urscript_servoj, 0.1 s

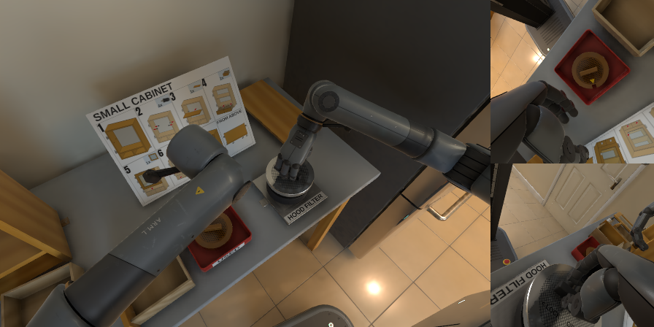R joints 46 33 -39 91 91 -90 -68, 526 -46 106, 0 2 -100, -49 87 1, 7, tips 17 35 123, 25 59 125, 6 58 125, -13 57 121. L joints 50 76 -50 130 76 -72 -106, 549 183 207, 79 -6 -60, 60 28 75, 46, tips 16 -16 124, 26 -78 125, 6 -78 125, -15 -79 121. Torso joints 670. Base. Camera 194 233 745, 53 -21 -82, -38 -92 -1
servoj([0.7995, 0.5799, -0.6762, 1.5847, 1.5815, -1.5794, -1.1784]) # right
rq_move(237) # right
set_thumb([0.017, 0.035, 0.123]) # right
set_index([0.025, 0.059, 0.125]) # right
set_middle([0.006, 0.058, 0.125]) # right
set_ring([-0.013, 0.057, 0.121]) # right
servoj([0.8753, 1.3249, -0.8788, 2.2704, 1.3273, -1.2508, -1.8494]) # left
rq_move(132) # left
set_thumb([0.016, -0.016, 0.124]) # left
set_index([0.026, -0.078, 0.125]) # left
set_middle([0.006, -0.078, 0.125]) # left
set_ring([-0.015, -0.079, 0.121]) # left
set_torso([0.670])
set_base([0.000, 0.000, 0.0000])

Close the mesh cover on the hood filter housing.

servoj([0.7958, 0.5754, -0.6823, 1.5743, 1.5728, -1.5720, -1.1862]) # right
rq_move(255) # right
set_thumb([0.023, 0.079, 0.097]) # right
set_index([0.022, 0.029, 0.108]) # right
set_middle([0.006, 0.040, 0.114]) # right
set_ring([-0.013, 0.051, 0.119]) # right
servoj([0.8622, 1.3470, -0.8752, 2.2835, 1.3085, -1.2350, -1.8512]) # left
rq_move(117) # left
set_thumb([0.017, -0.012, 0.124]) # left
set_index([0.027, -0.081, 0.125]) # left
set_middle([0.006, -0.081, 0.125]) # left
set_ring([-0.016, -0.081, 0.121]) # left
